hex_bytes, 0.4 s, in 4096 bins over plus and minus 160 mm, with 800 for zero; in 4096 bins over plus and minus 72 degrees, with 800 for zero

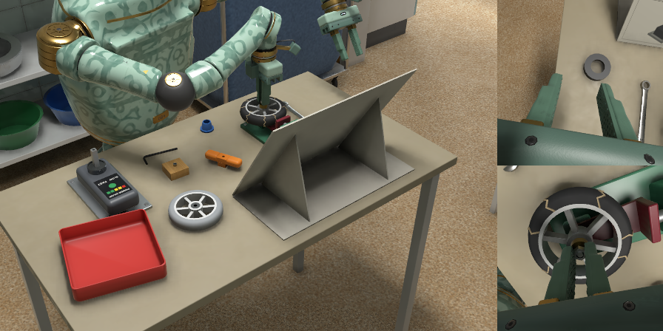R 28 886 1494, 0 100 0, 51 0 -86, 12. L 272 822 1623, 33 79 -52, -85 1 -53, 40. Camera 1799, -1 60 80, 100 1 0

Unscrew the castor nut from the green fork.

8008027FC7FE80540BFFF7FF7FF800800800800A32
